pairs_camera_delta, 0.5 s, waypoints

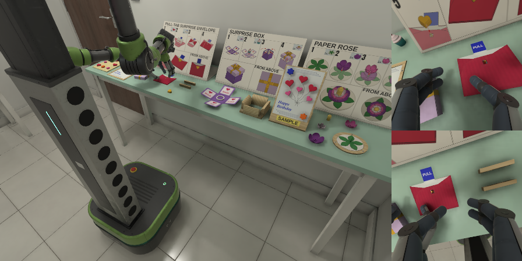R -167 -339 1283, 15 65 74, 71 45 -54, 39, tips 0 -28 145, 12 28 146, -12 28 146. L -260 -355 1376, 41 7 91, 65 68 -34, 49, tips 0 33 145, 12 -33 147, -12 -33 146. Base. Camera 1446, -7 -75 -65

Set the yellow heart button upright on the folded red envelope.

R: position x=+10 y=+82 z=-51 rotation rx=-5.8 ry=+11.0 rz=+15.9 grip=-3 thumb thumb_x=+0 thumb_y=+1 thumb_z=+0 index index_x=+0 index_y=-2 index_z=+0 middle middle_x=+0 middle_y=-2 middle_z=+1 | L: position x=+0 y=+0 z=+2 rotation rx=+0.0 ry=-0.1 rz=+0.1 grip=+2 thumb thumb_x=+0 thumb_y=+1 thumb_z=+0 index index_x=+0 index_y=+0 index_z=+0 middle middle_x=+0 middle_y=+0 middle_z=+0 | base forward=+0 left=+0 turn_left=+0.0
